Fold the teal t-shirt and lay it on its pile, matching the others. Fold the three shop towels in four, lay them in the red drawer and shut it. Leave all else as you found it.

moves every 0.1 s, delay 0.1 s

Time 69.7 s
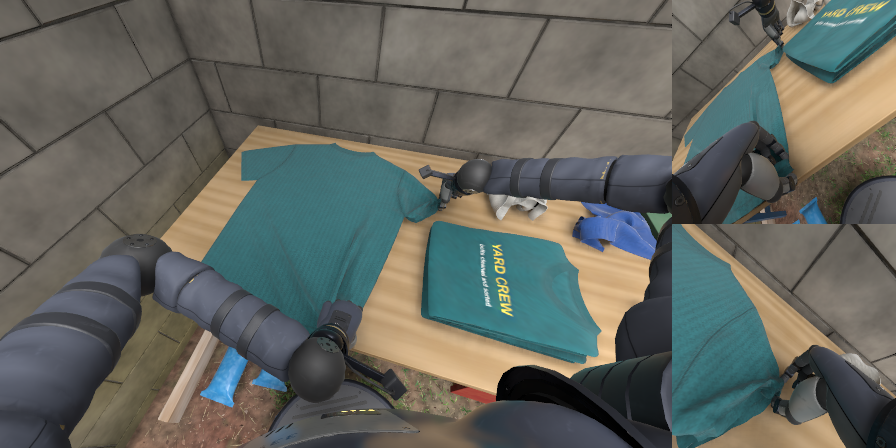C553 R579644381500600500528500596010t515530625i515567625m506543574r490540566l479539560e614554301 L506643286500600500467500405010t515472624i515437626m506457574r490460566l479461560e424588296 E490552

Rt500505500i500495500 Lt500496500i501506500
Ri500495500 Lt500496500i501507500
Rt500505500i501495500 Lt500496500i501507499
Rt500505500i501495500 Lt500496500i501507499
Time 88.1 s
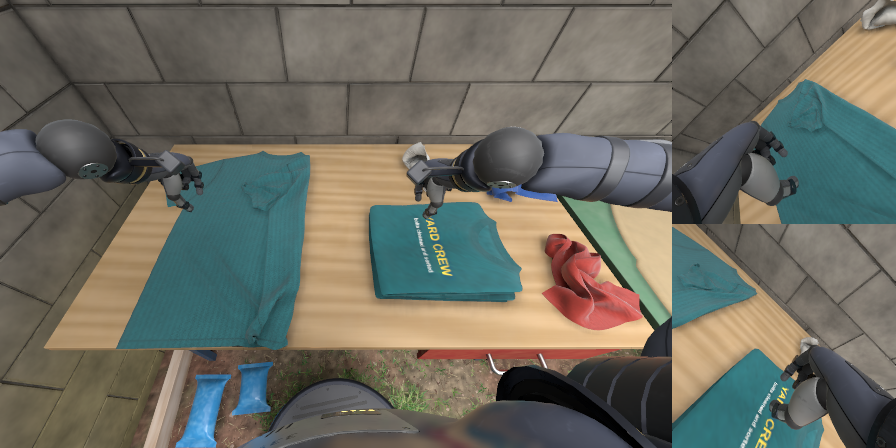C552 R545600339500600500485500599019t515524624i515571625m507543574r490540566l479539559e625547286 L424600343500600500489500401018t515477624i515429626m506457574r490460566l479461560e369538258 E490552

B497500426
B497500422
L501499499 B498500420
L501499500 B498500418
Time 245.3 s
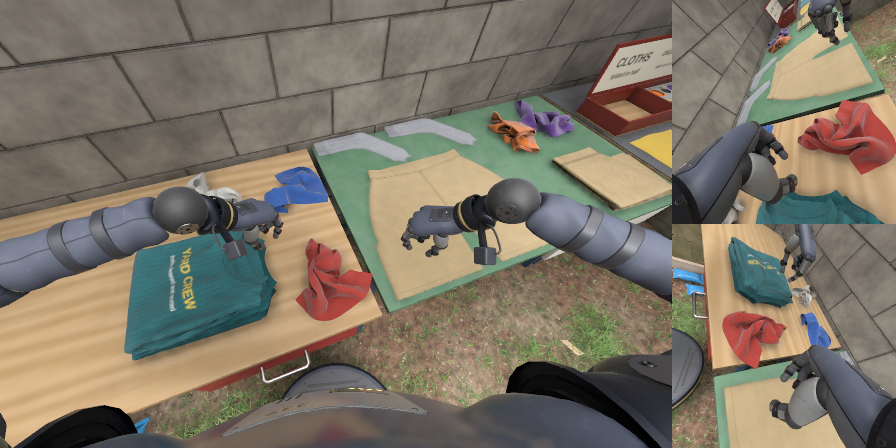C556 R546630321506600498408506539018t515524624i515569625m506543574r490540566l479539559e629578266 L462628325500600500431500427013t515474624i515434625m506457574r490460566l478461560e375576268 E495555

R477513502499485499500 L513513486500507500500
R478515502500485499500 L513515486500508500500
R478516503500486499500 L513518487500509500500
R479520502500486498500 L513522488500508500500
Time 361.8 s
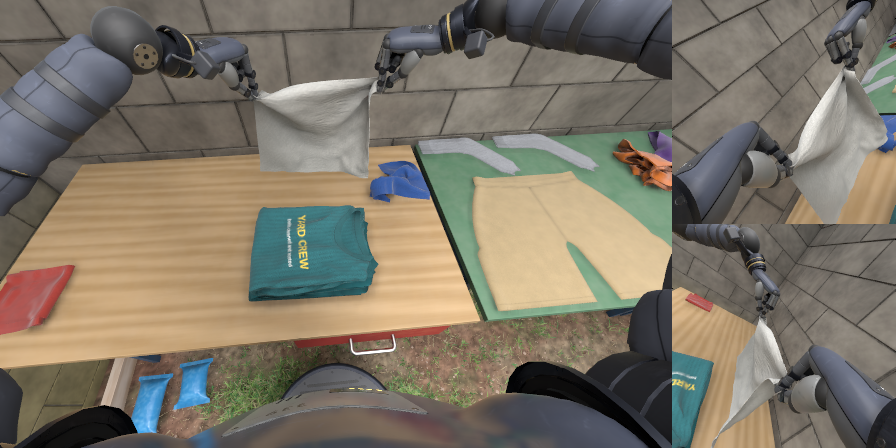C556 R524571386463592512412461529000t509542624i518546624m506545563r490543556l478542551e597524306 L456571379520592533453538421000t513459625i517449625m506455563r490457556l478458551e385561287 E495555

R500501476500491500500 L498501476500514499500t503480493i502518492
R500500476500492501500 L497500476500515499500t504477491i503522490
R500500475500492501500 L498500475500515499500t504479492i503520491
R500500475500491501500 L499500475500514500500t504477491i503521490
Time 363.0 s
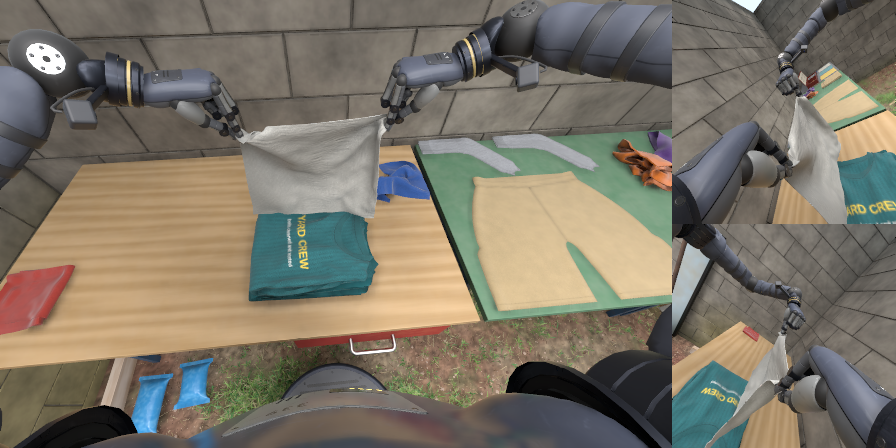C556 R524571353458591497409458494000t508542624i518545624m506545563r490543556l478542551e611526296 L455571346539591515415542467000t512459625i518451625m506455563r490457556l478458551e374566272 E495555

R500500481500494500500 L499500482500511499500t504480493i502516493
R500500485500495500500 L499500486500509499500
R500500490500496500500 L499500490500506500500
R500500495
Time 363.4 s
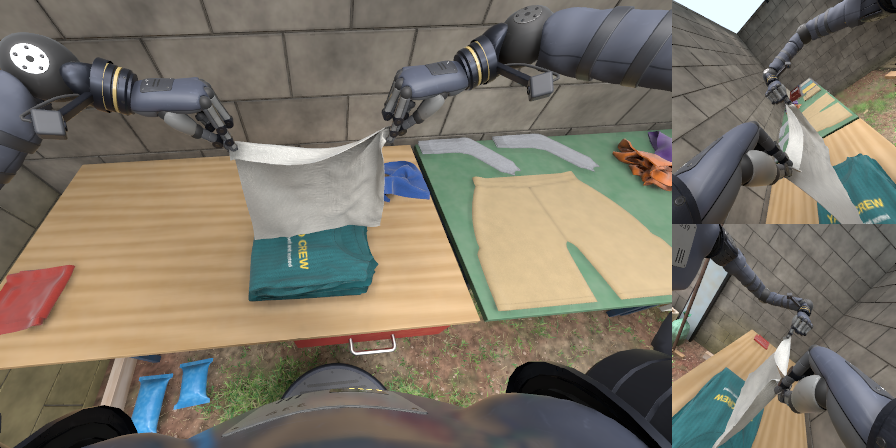C555 R524571345458591494411458485000t508542624i518545624m506545563r490543556l478542551e613526294 L454571338542590509412543482000t511459625i518451625m506455563r490457556l478458551e373568271 E495555

hold
L500500500
hold
hold
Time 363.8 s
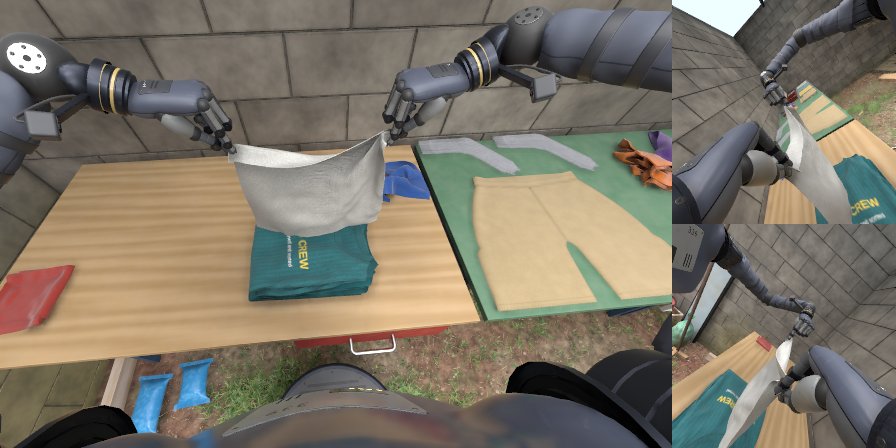C556 R524571343458591493411458483000t508542624i518545624m506545563r490543556l478542551e613526294 L454571337542590508411543484000t511459625i518451625m506455563r490457556l478458551e373568270 E495555

hold
hold
hold
hold
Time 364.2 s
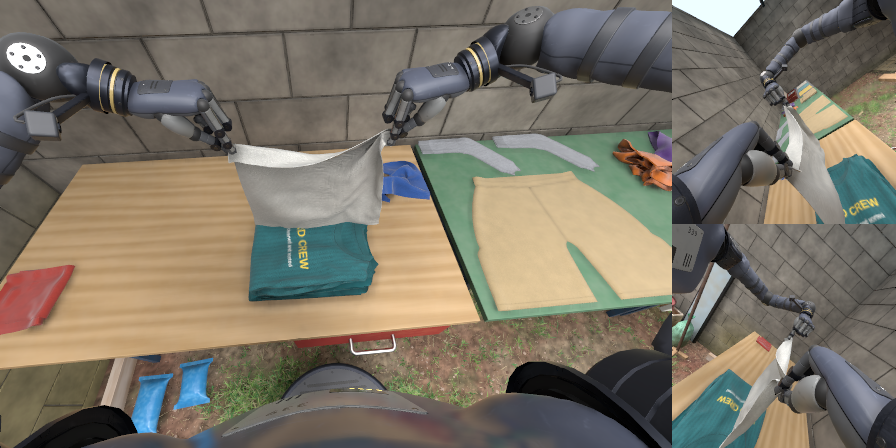C556 R524571343458591493411458483000t508542624i518545624m506545563r490543556l478542551e613526294 L454571337542590508411543483000t511459625i518451625m506455563r490457556l478458551e373568270 E495555

hold
hold
hold
hold
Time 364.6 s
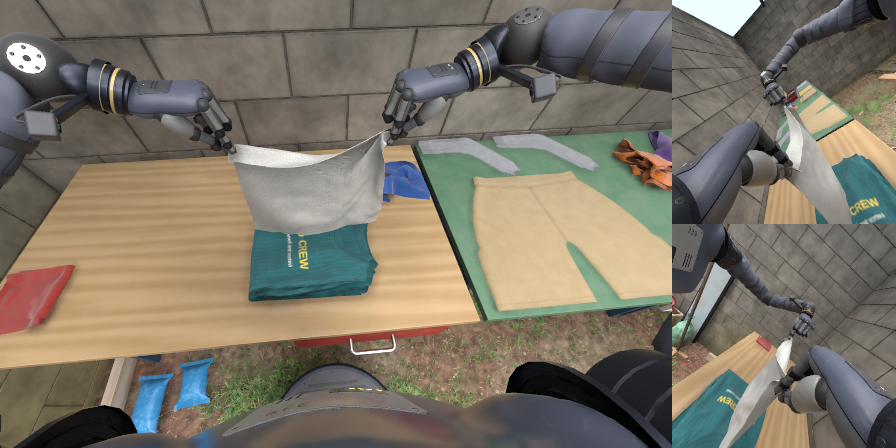C556 R524571343458591493411458483000t508542624i518545624m506545563r490543556l478542551e613526294 L454571337542590508411543483000t511459625i518451625m506455563r490457556l478458551e373568270 E495555

hold
hold
hold
hold
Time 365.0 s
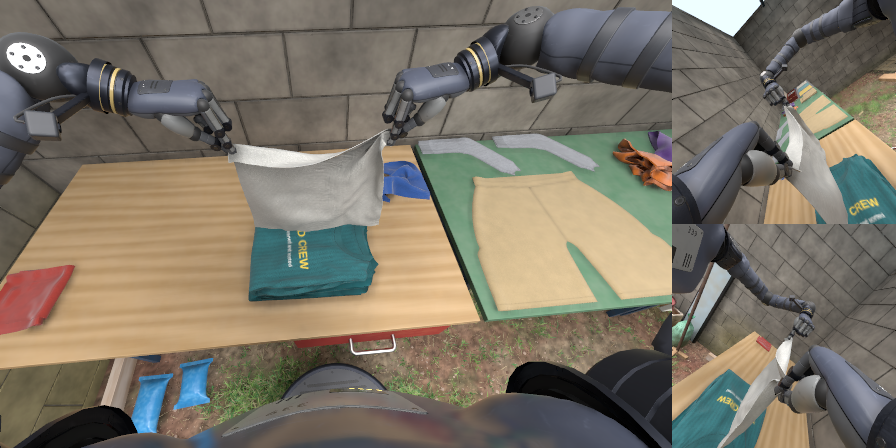C556 R524571343458591493411458483000t508542624i518545624m506545563r490543556l478542551e613526294 L454571337542590508411543483000t511459625i518451625m506455563r490457556l478458551e373568270 E495555

hold
hold
B500500502
B500500506
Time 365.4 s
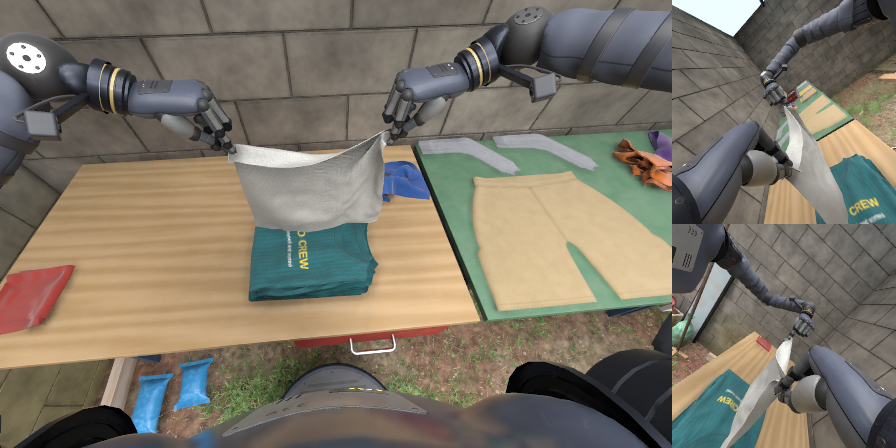C556 R524571343458591493411458483000t508542624i518545624m506545563r490543556l478542551e613526294 L454571337542590508411543483000t511459625i518451625m506455563r490457556l478458551e373568270 E495555

B500500512
B500500518
B500500524
B500500530
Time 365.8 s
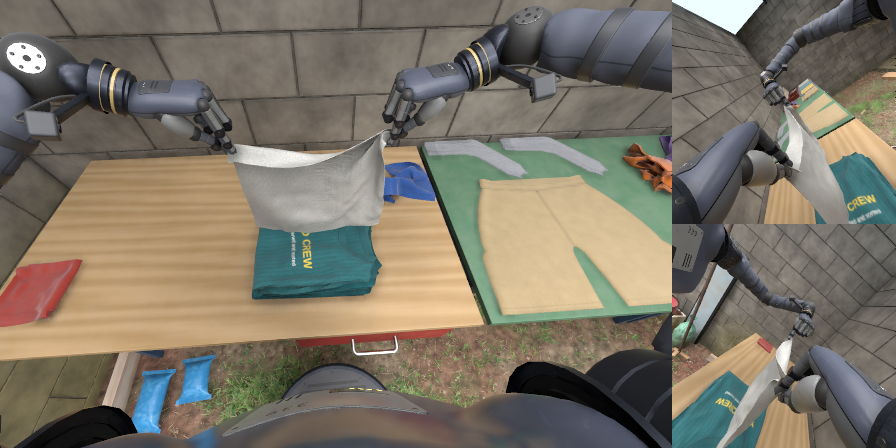C556 R524571343458591493411458483000t508542624i518545624m506545563r490543556l478542551e613526294 L454571337542591508411542483000t511459625i518451625m506455563r490457556l478458551e373568270 E495555

R499499500 B500500535
L499500499 B500500540
R499500500 B500500546
B500500551
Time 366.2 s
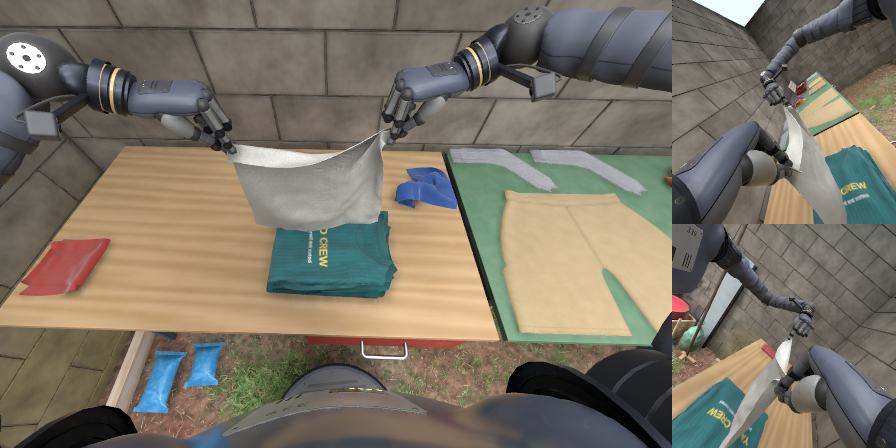C556 R524571343458591493411458483000t508542624i518545624m506545563r490543556l478542551e613526294 L454571336542591508411543483000t511459625i517450625m506455563r490457556l478458551e373568270 E495555

B500500555
B500500559
R499499499 B500500564
B500500568
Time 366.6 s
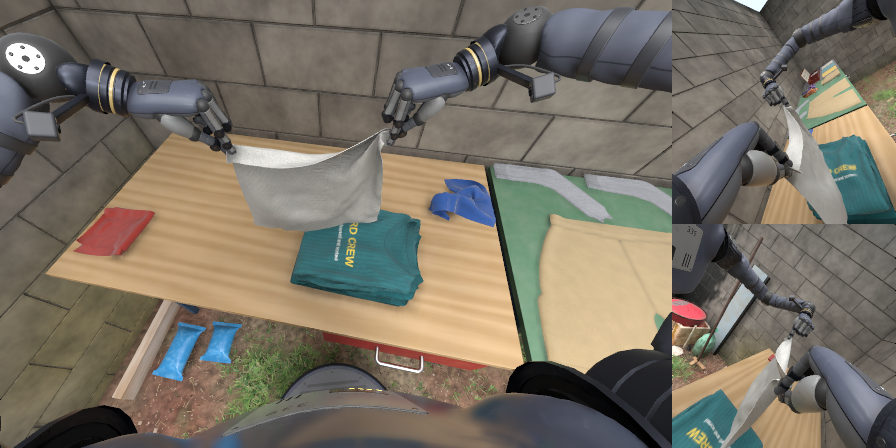C556 R524571343458591493411458483000t508542624i519545624m506545563r490543556l478542551e613526294 L454571336542590508411543483000t512459625i517450625m506455563r490457556l478458551e373568270 E495555

L499499499 B500500571
B500500574
B500500577
R500500500 B500500579
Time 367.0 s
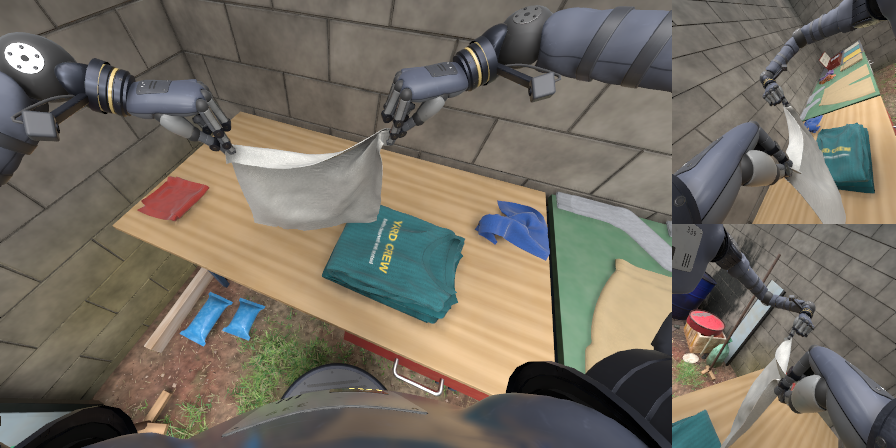C556 R523571343458591493411458483000t507542624i519544623m506545563r490543556l478542551e613526294 L454571336542590508411543483000t512458625i517450625m506455563r490457556l478458551e373567270 E495555

B500500581
B500500583
B500500584
B500500584
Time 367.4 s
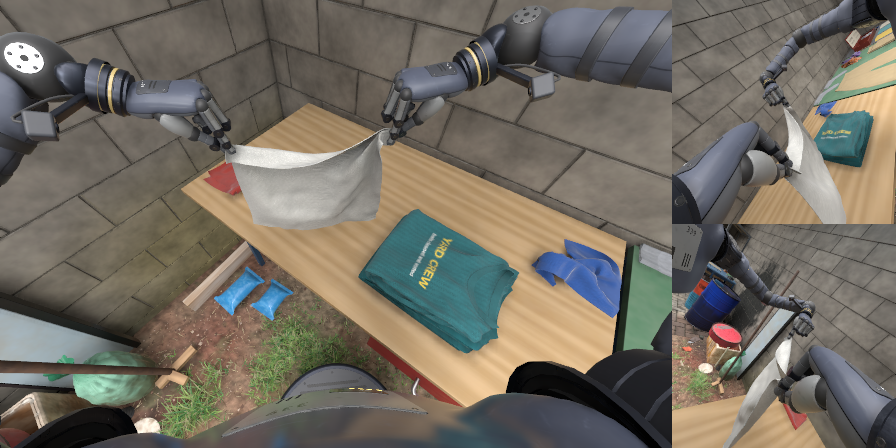C556 R523571343458591493411458483000t507542624i519544623m506545563r490543556l478542551e613526294 L454571336542590508411543483000t512458625i517450625m506455563r490457556l478458551e373567270 E495555

B500500584
B500500584
B500500583
B500500582
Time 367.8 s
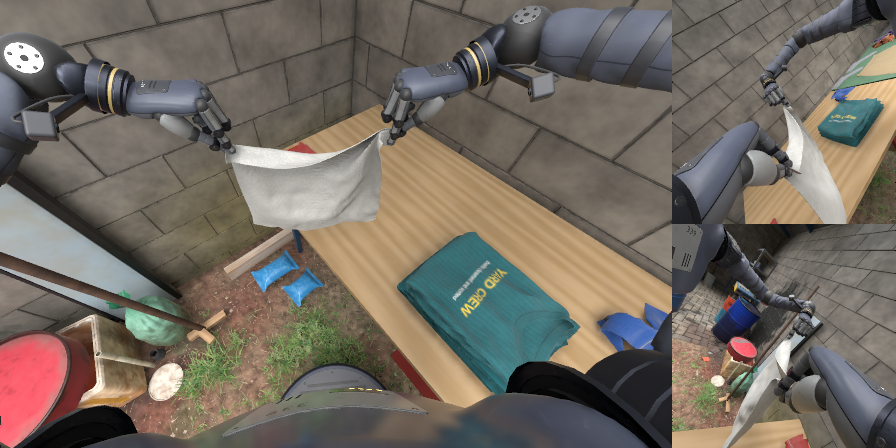C556 R523571343458591493411458483000t507542624i519543623m506545563r490543556l478542551e613526294 L454571336542590508411543483000t512458625i517450625m506455563r490457556l478458551e373567270 E495555

B500500581
B500500579
B500500576
B500500573
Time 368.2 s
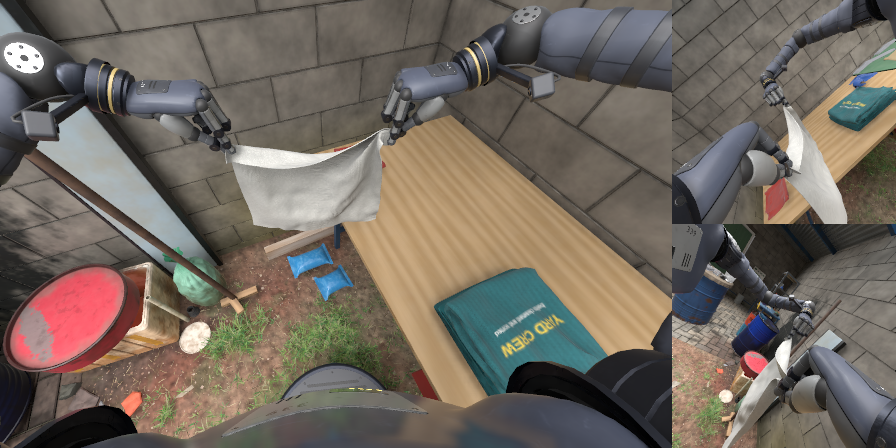C556 R523571343458591493411458483000t507542624i519543623m506545563r490543556l478542551e613526294 L454571336542590508411543483000t512458625i517450625m506455563r490457556l478458551e373567270 E495555

B500500570
B500500567
L500500500 B500500562
B500500558
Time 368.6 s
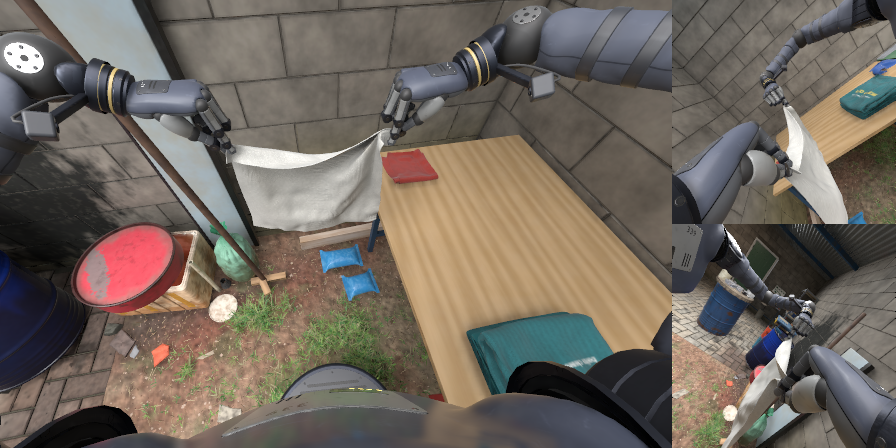C556 R523571343458591493411458483000t506542624i519543623m506545563r490543556l478542551e613526294 L454571336542590508411543483000t512458625i517450625m506455563r490457556l478458551e373567270 E495555

B500500554
B500500549
L501500500 B500500543
R501500499 B500500538
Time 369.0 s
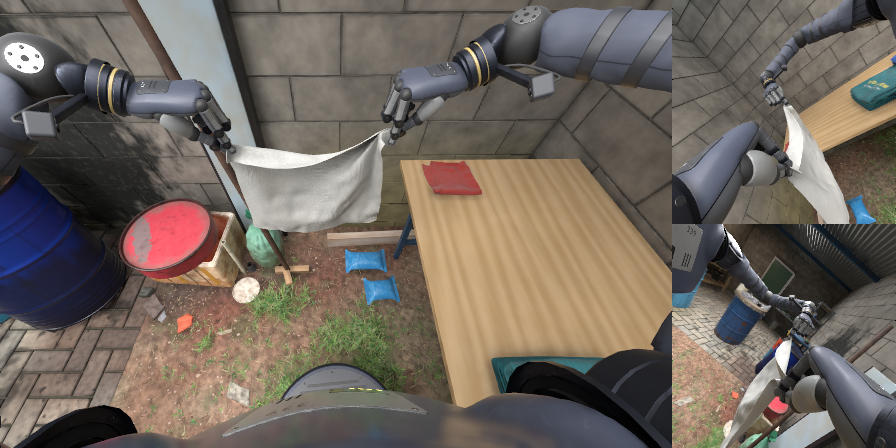C556 R523571343458591493411458483000t506542624i519542623m506545563r490543556l478542551e613526294 L454571336542590508411543484000t512458625i517450625m506455563r490457556l478458551e373568270 E495555

B500500533
B500500527
R501499500 L501499500 B500500521
B500500516
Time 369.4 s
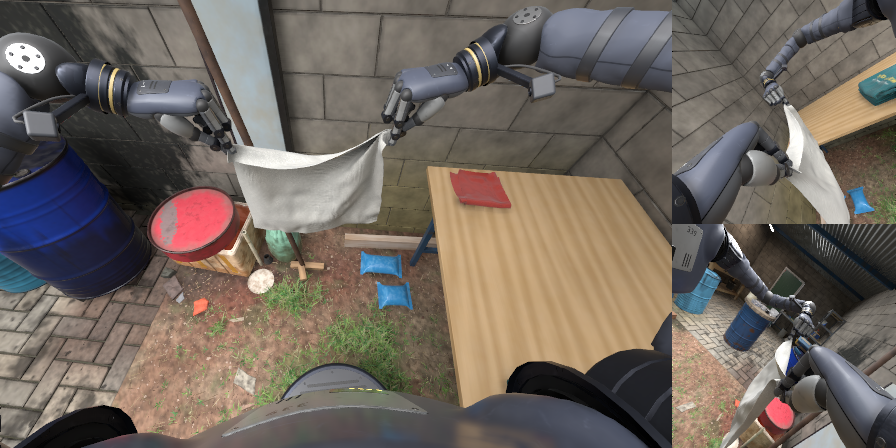C556 R524571343458591493411458483000t506543624i519542622m506545563r490543556l478542551e613526294 L454571337542590508411543483000t512458625i517450625m506455563r490457556l478458551e373568270 E495555

R502500500 L502500500 B500500510
hold
hold
hold
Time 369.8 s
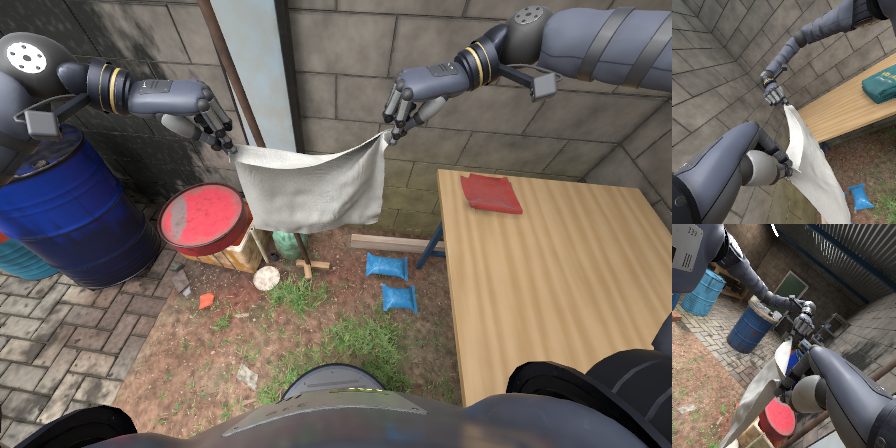C556 R524571343458591493411458483000t506543624i519542622m506545563r490543556l478542551e613526294 L454571337542590508411543483000t512458625i517450625m506455563r490457556l478458551e373568270 E495555

B501500500
B506500500
B515500500
B525500500
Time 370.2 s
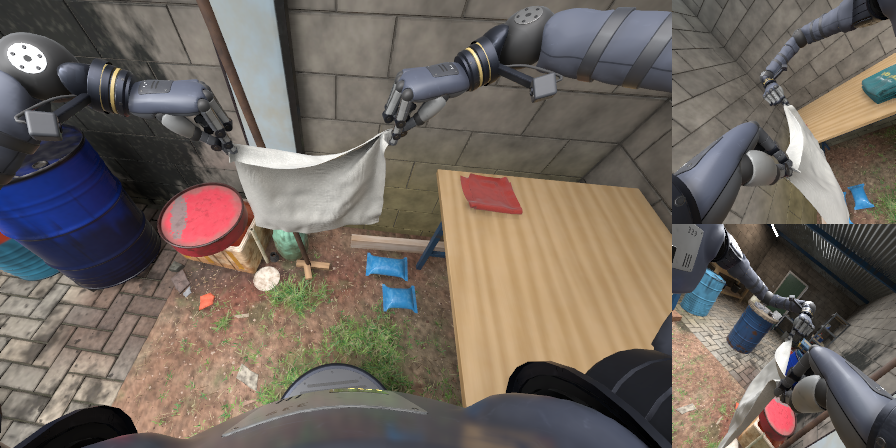C555 R524571343458591493411458483000t506543624i519542622m506545563r490543556l478542551e613526294 L454571337542590508411543484000t512458625i517450625m506455563r490457556l478458551e373568271 E495555

B535500501
B544500501
B551500501
B557500500
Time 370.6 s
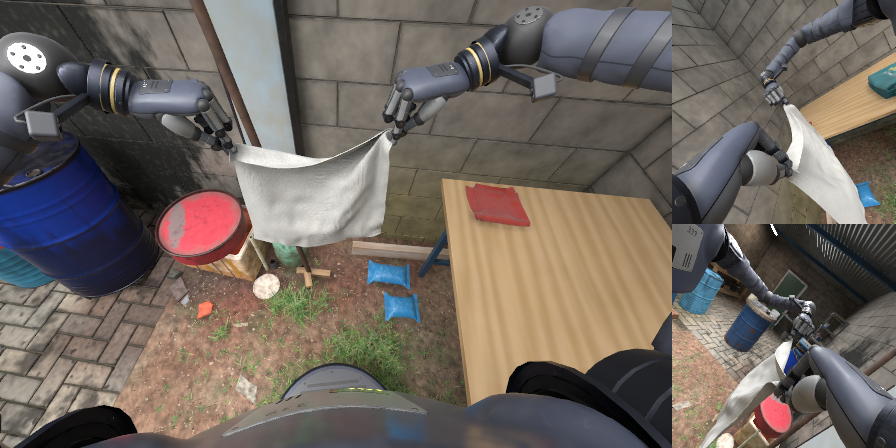C555 R524571343458591493411458483000t506543624i519542622m506545563r490543556l478542551e613526294 L454571337542590508411543484000t512458625i517450625m506455563r490457556l478458551e373568271 E495555

B561500500
B564500501
B565500501
B565500501
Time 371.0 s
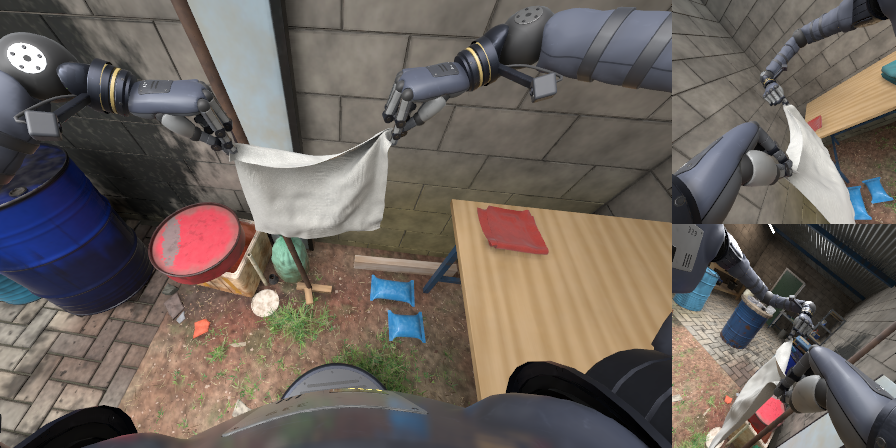C555 R524571343458591493411458483000t506543624i519542622m506545563r490543556l478542551e613526294 L454571337542590508411543484000t512458625i517450625m506455563r490457556l478458551e373568271 E495555

B564500500
B561500500
B555500501
B548500501
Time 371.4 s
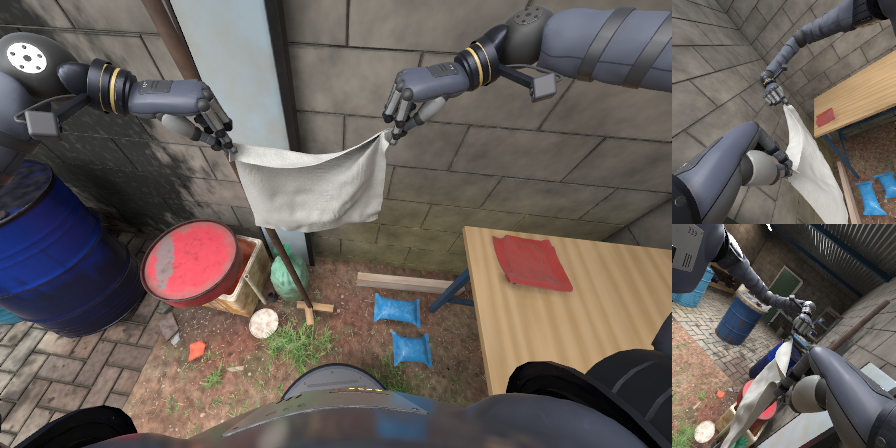C556 R524571343458591493411458483000t506543623i519542622m506545563r490543556l478542551e613526293 L454571337542590508411543483000t512458625i517450625m506455563r490457556l478458551e373568270 E495555

B541500500
B533500500
B523500500
B513500500
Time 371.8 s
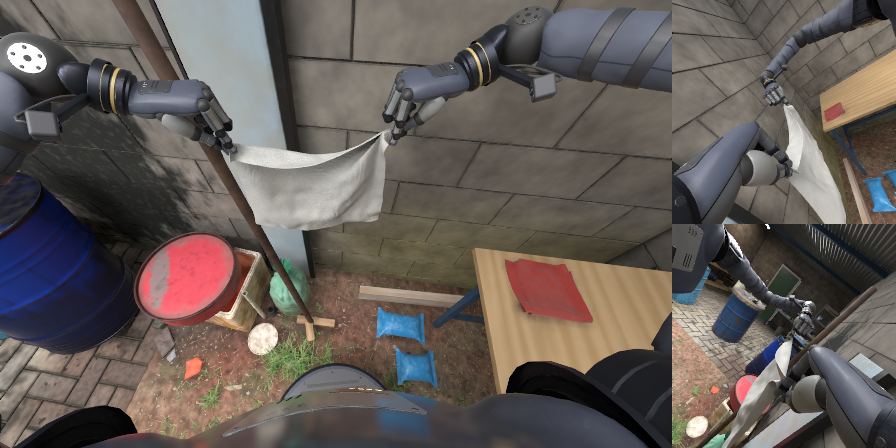C556 R524571343458591493411458483000t506543623i519542622m506545563r490543556l478542551e613526293 L454571336542590508411543483000t512458625i517450625m506455563r490457556l478458551e373568269 E495555

hold
B500500495
B500500488
B500500481
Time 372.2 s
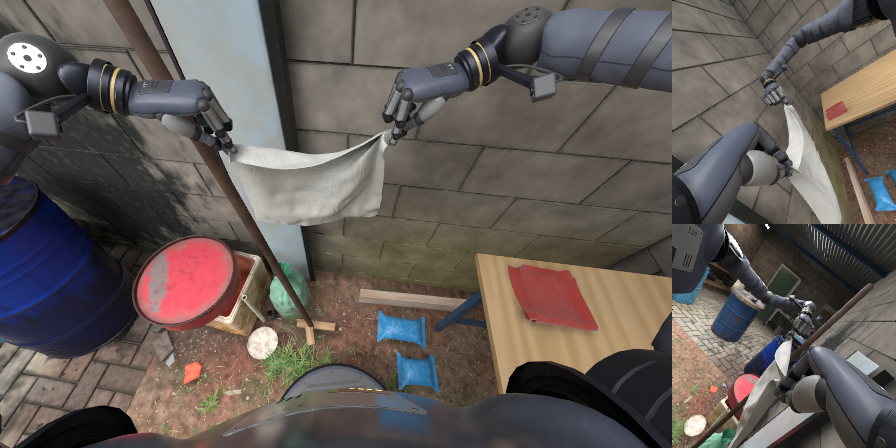C556 R524571343458591493411458483000t506543623i519542622m506545563r490543556l478542551e613526294 L454571337542590508411543484000t512458625i517450625m506455563r490457556l478458551e373568270 E495555

B501500475
R502501502 B501500468
L501500500 B501500461
L502499499 B501500456
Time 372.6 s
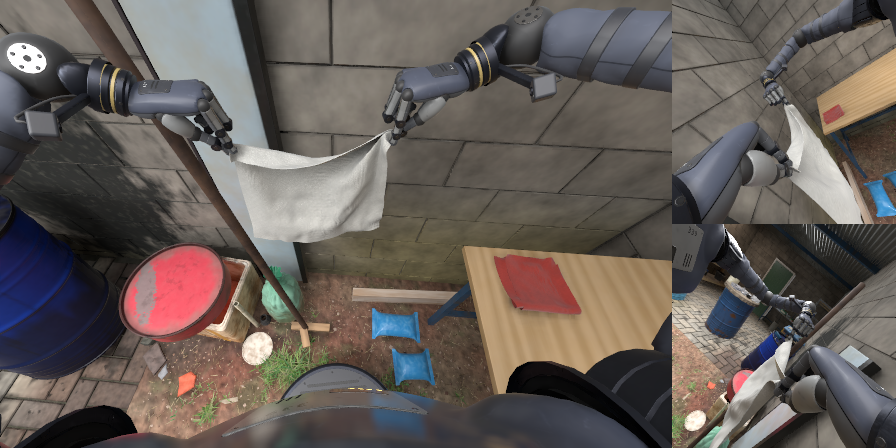C556 R524571343458591493411458483000t506543623i519542622m506545563r490543556l478542551e613526293 L454571337542590508411543483000t512458625i517450625m506455563r490457556l478458551e373568270 E495555

R501499498 B501500451
B501500445
B501500440
R501500500 B502500436
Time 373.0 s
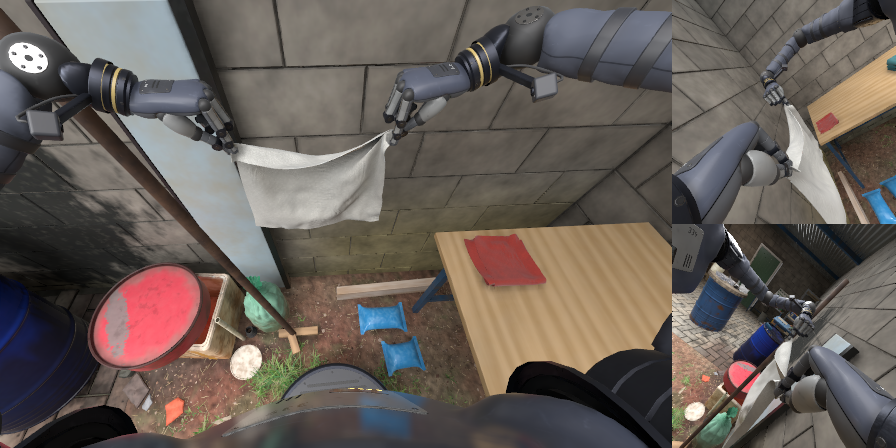C556 R524571343458591493411458483000t506543623i519542622m506545563r490543556l478542551e614526294 L455571337542590508411543483000t512458625i517450625m506455563r490457556l478458551e374568271 E495555

B502500432
B502500428
B501500425
B501500422
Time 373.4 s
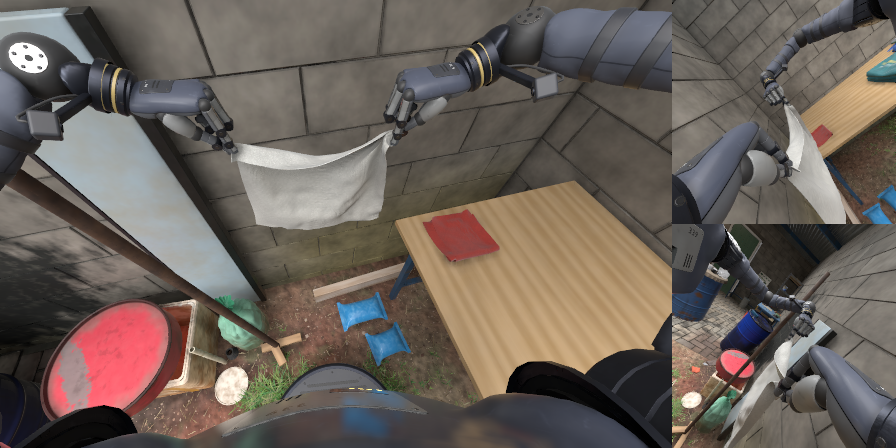C556 R524571343458591493411458483000t506545623i519542622m506545563r490543556l478542551e614526293 L455571337542590508411543483000t511458625i517450625m506455563r490457556l478458551e374568270 E495555

B502500419
B502500418
L501500500 B502500417
B502500417
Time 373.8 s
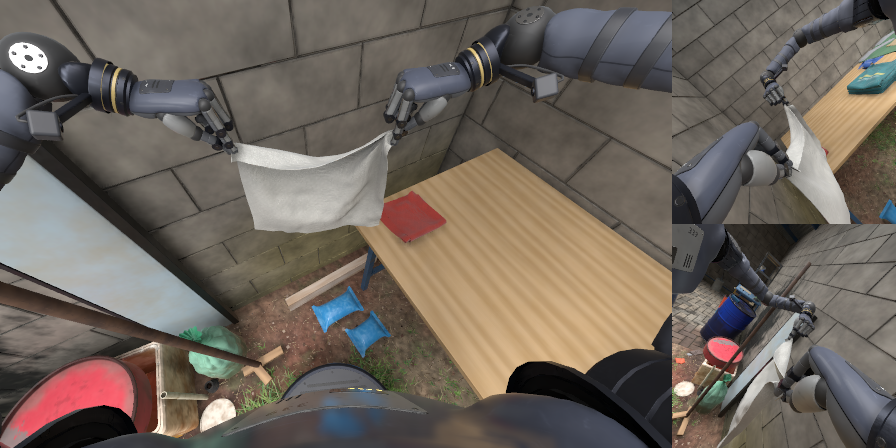C556 R524571343458591493411458483000t506545623i519542622m506545563r490543556l478542551e614526293 L455571337542590508411543483000t511458625i517450625m506455563r490457556l478458551e373568270 E495555

B502500416
B502500417
B502500418
B502500420
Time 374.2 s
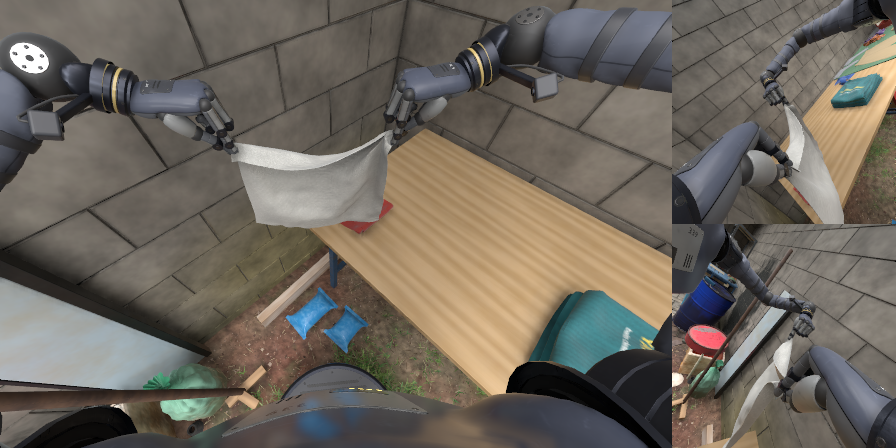C556 R524571343458591493411458483000t505545623i519542622m506545563r490543556l478542551e613526293 L455571337542590508411543483000t511458625i517450625m506455563r490457556l478458551e374568270 E495555

B502500422
B502500425
B501500428
B501500432
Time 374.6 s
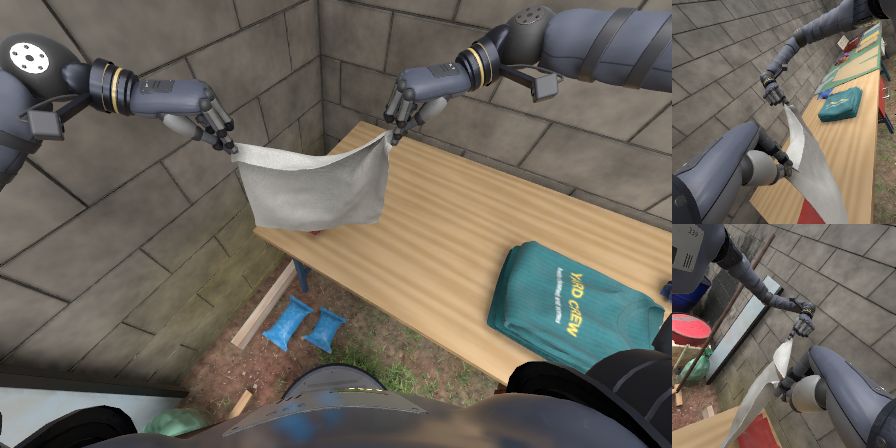C556 R524571343458591493411458483000t505545623i519541622m506545563r490543556l478542551e613526293 L455571337542591508411543483000t511458625i517450625m506455563r490457556l478458551e373568270 E495555

B502500436
B502500441
B501500446
L499500500 B501500452
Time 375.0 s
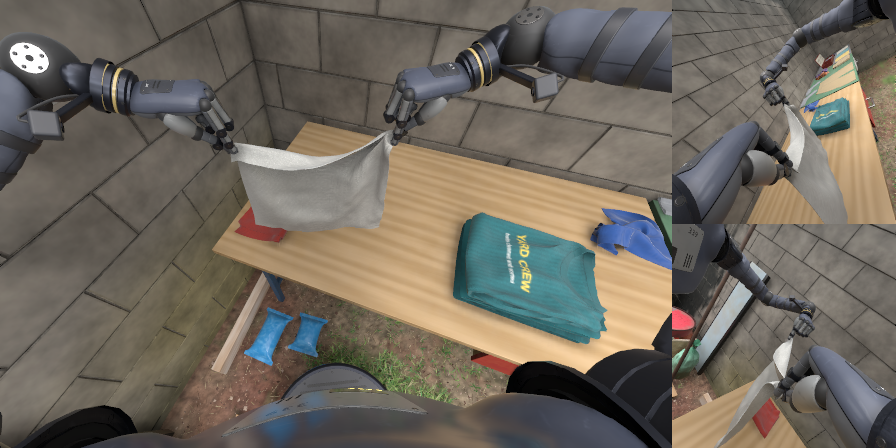C556 R524571343458591493411458483000t505545623i519541622m506545563r490543556l478542551e613526294 L455571337542591508411542483000t510458625i518451625m506455563r490457556l478458551e373568271 E495555

B501500458
R499499499 B501500463
B501500469
L498500500 B501500476
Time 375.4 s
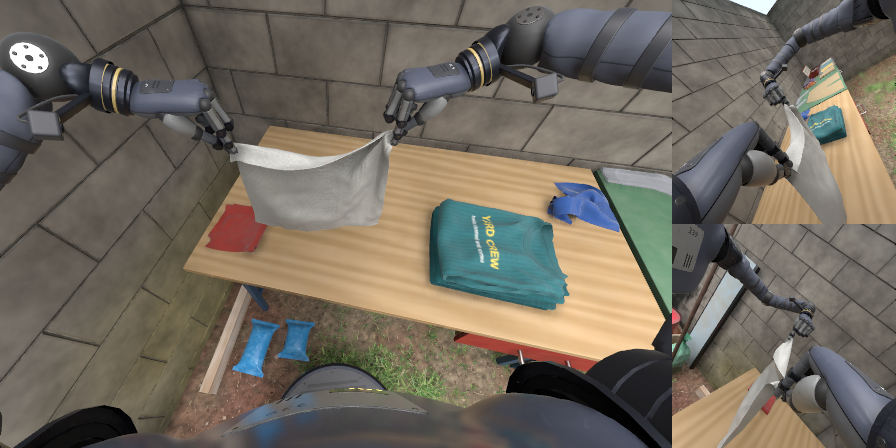C556 R524571343458591493411458483000t505545623i519541622m506545563r490543556l478542551e613526294 L455571337542591508411542483000t510458625i518451625m506455563r490457556l478458551e373568271 E495555

R499500500 B500500483
R498500500 L498500499 B500500489
hold
hold
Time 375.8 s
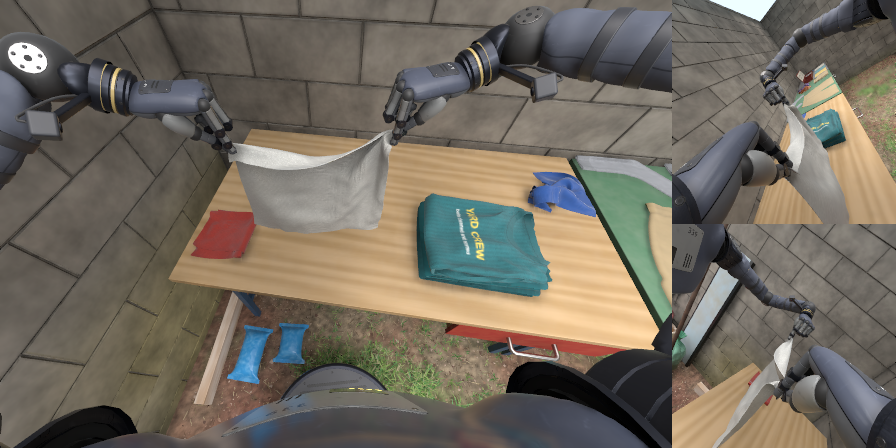C556 R524571343458591493411458483000t505545623i519541622m506545563r490543556l478542551e613526294 L454571337542591508411542483000t510458625i518451625m506455563r490457556l478458551e373568270 E495555

hold
hold
hold
hold
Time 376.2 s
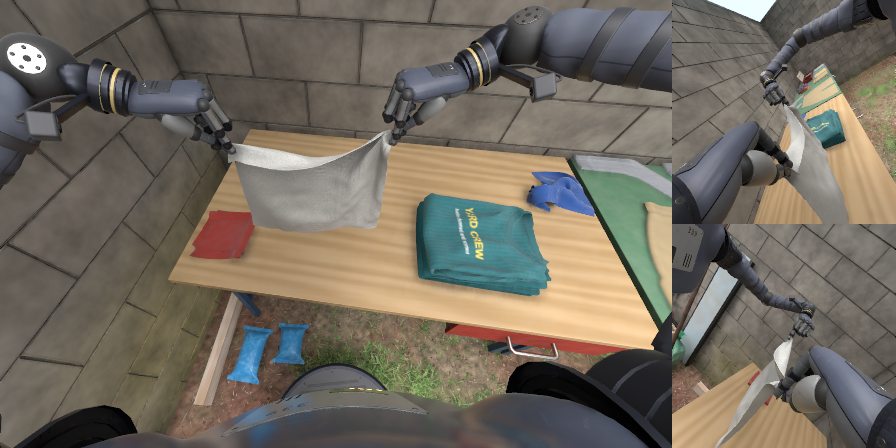C556 R524571343458591493411458483000t505545623i519541622m506545563r490543556l478542551e613526294 L454571337542590508411543483000t510458625i518451625m506455563r490457556l478458551e373568270 E495555

hold
hold
hold
hold
